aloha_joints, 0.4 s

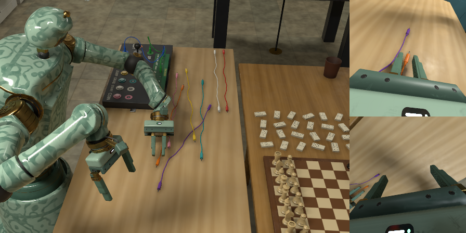R joints 134 82 -87 115 -137 128 -173, 489 -444 993, 32 -13 -94, -38 -92 -1, 110. L joints 85 22 -82 90 110 -40 153, 558 -100 796, 5 -87 -50, -100 -6 0, 25. Torso joints 155. Base. Camera 693 -1248 1840, -5 80 -60, 100 7 1
[1.482, 0.390, -1.431, 1.579, 1.923, -0.699, 2.676, 0.23, 2.335, 1.436, -1.514, 2.001, -2.394, 2.239, -3.016, 1.00, 0.155, 0.000, 0.000, 0.000]

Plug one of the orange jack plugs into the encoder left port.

[1.464, 0.371, -1.430, 1.549, 1.921, -0.694, 2.651, 0.23, 2.335, 1.436, -1.514, 2.001, -2.394, 2.238, -3.016, 1.00, 0.155, 0.000, 0.000, 0.000]
